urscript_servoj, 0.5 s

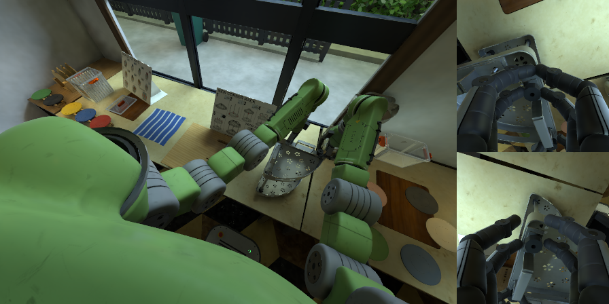R joints 0 22 59 27 127 139 -70, 619 -195 319, -1 0 -100, -95 -30 1, 28, tips 19 -22 147, 18 22 147, -18 23 147, -18 -23 147. L joints -23 40 35 31 129 136 -47, 621 -26 320, -1 0 -100, 95 -31 -1, 0, tips 18 8 143, 18 -4 141, -18 -18 146, -18 17 146. Torso joints 833. Base. Camera 98 30 906, 47 24 -85, 45 -89 0
servoj([-0.0077, 0.3852, 1.0242, 0.4763, 2.2151, 2.4193, -1.2215]) # right
rq_move(198) # right
set_thumb([0.019, -0.022, 0.147]) # right
set_index([0.018, 0.022, 0.147]) # right
set_middle([-0.018, 0.023, 0.147]) # right
set_ring([-0.018, -0.023, 0.147]) # right
servoj([-0.3939, 0.7026, 0.6054, 0.5476, 2.2508, 2.3717, -0.8117]) # left
rq_move(255) # left
set_thumb([0.018, 0.008, 0.143]) # left
set_index([0.018, -0.004, 0.141]) # left
set_middle([-0.018, -0.018, 0.146]) # left
set_ring([-0.018, 0.017, 0.146]) # left
set_torso([0.833])
set_base([0.000, 0.000, 0.0000])

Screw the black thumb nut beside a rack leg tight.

servoj([-0.0139, 0.4165, 1.0513, 0.3794, 2.2786, 2.3372, -1.6747]) # right
rq_move(229) # right
set_thumb([0.019, -0.013, 0.146]) # right
set_index([0.018, 0.012, 0.145]) # right
set_middle([-0.018, 0.012, 0.145]) # right
set_ring([-0.018, -0.012, 0.145]) # right
servoj([-0.3974, 0.7360, 0.6227, 0.4571, 2.3128, 2.2822, -1.2739]) # left
rq_move(202) # left
set_thumb([0.018, 0.022, 0.146]) # left
set_index([0.018, -0.021, 0.146]) # left
set_middle([-0.018, -0.022, 0.147]) # left
set_ring([-0.018, 0.022, 0.147]) # left
set_base([0.000, 0.000, -0.0002])
